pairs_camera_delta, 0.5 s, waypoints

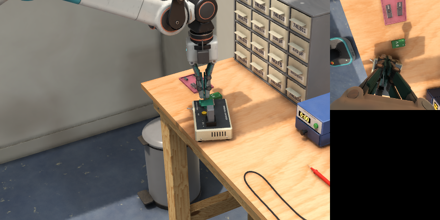R 112 -61 1591, 7 85 52, 100 -7 -3, 2. Camera 869, -7 -85 -53

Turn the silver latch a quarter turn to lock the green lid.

position x=+0 y=+0 z=+0 rotation rx=+0.0 ry=+0.1 rz=+0.0 grip=+14
